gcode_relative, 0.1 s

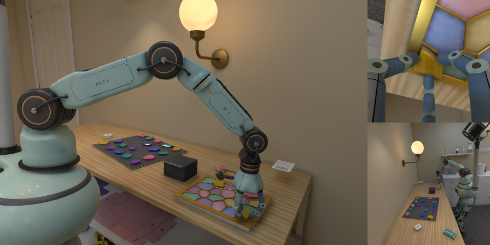R 342 -502 38, -1 1 -100, 99 -17 -2, 32, tips 0 -25 146, 21 11 146, -20 12 146. Base. Camera -320 -722 493, 79 57 -23, 59 -81 2

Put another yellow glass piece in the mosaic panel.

G91 G1 X-0.3 Y0.2 Z-0.7 A-0.3 B0.0 C0.0 S17.1
M100 (thumb) 0.0 -2.5 0.7
M100 (index) 3.8 2.1 1.9
M100 (middle) -3.6 1.9 1.5
